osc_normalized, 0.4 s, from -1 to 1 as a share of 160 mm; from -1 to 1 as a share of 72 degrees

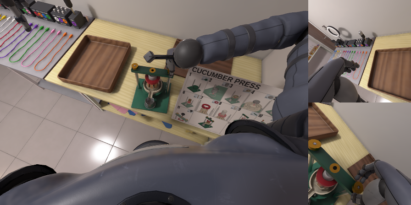R 438 -153 212, 0 0 -100, 98 -18 0, 30, tips 15 23 125, 25 68 125, 6 69 125, -10 43 56, -22 41 51. L 552 271 429, 0 0 -100, -97 -26 0, 96, tips 15 12 123, 21 -106 124, 4 -106 125, -13 -107 122, -28 -104 102. Base. Head -12 66. Camera 109 -10 658, 40 -9 -91, -21 -98 0

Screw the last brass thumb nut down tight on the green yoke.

[-0.005, 0.007, 0.001, -0.002, 0.003, 0.583, 0.29, 0.000, 0.000, 0.000, -0.006, 0.010, 0.006, 0.000, 0.000, 0.000, 0.000, -0.004, 0.034, -0.002, 0.001, 0.023, 0.000, 0.000, 0.000, 0.000, 0.000, 0.000, -1.00, 0.000, 0.000, 0.000, 0.000, 0.000, 0.000, 0.000, 0.000, 0.000, 0.000, 0.000, 0.000, 0.000, 0.000, 0.000, 0.000, 0.000, 0.000, 0.000, 0.000]
